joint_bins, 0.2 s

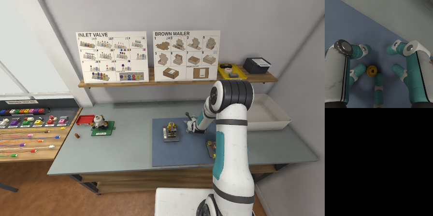R joints 3 44 119 1 -25 107, 663 -33 45, 68 -5 -73, -29 -94 -21, 54, tips 0 -35 146, 33 -11 146, 21 28 147, -21 28 147, -33 -11 147. Torso joints 758. Base. Camera 24 188 857, 71 1 -71, 2 -100 0

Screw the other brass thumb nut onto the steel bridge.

128 128 128 128 128 128 79 128 128 128 128 128 128 128 128 128 128 128 128 128 128 128 128 128 128 128
